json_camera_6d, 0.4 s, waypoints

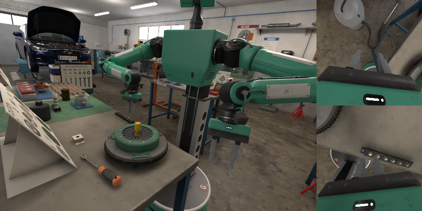R -166 37 965, -10 94 31, -95 -18 26, 22. L 192 168 475, -17 98 6, -92 -18 34, 46. Base. Camera 445, 9 -94 -33
{"right": {"position": [-0.166, 0.037, 0.965], "rotation": [-0.300, 0.274, -0.914, -0.949, -0.183, 0.257], "gripper": 0.022}, "left": {"position": [0.192, 0.168, 0.475], "rotation": [-0.347, 0.000, -0.938, -0.923, -0.178, 0.341], "gripper": 0.046}, "base": [0.000, 0.000, 0.000]}

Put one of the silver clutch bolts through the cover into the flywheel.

{"right": {"position": [-0.168, 0.051, 0.974], "rotation": [-0.259, 0.292, -0.921, -0.960, -0.178, 0.214], "gripper": 0.022}, "left": {"position": [0.236, 0.179, 0.449], "rotation": [-0.221, -0.045, -0.974, -0.961, -0.162, 0.225], "gripper": 0.046}, "base": [0.000, 0.000, 0.001]}
